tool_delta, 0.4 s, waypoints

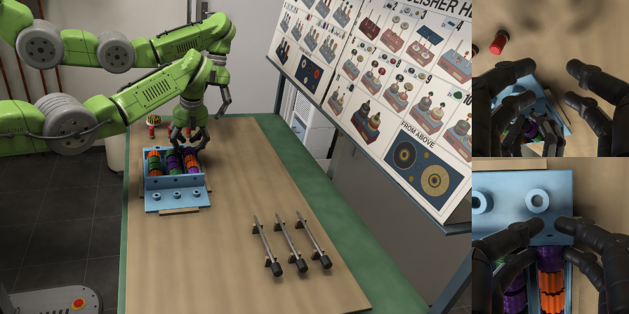R -90 510 836, -6 97 24, 97 0 24, 8, tips 18 -13 145, 18 12 144, -18 21 147, -18 -21 147. L -35 471 971, -4 97 -26, 99 0 -16, 28, tips 18 22 147, 18 -22 146, -18 -22 147, -18 22 146. Base. Camera 582, 5 54 84, 100 -9 0

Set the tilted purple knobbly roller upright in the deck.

R499500491500523500498t500500500i500499500m500489497r500510497 L499500500500500500499i500500500m500500500r500500500 B500500500
